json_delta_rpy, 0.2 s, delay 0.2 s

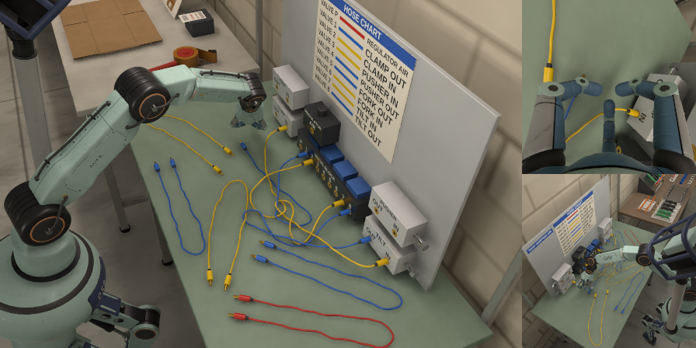R 462 501 86, -4 52 -85, 91 37 18, 22, tips 0 -19 132, 16 9 132, -16 10 132. Base. Camera 485 -798 1105, 1 72 -70, 100 -2 0

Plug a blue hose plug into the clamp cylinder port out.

{"arm": {"position": {"x": -4.6, "y": -16.8, "z": -17.2}, "rotation": {"roll": 2.0, "pitch": -1.1, "yaw": 8.2}, "grip": 0.16}}
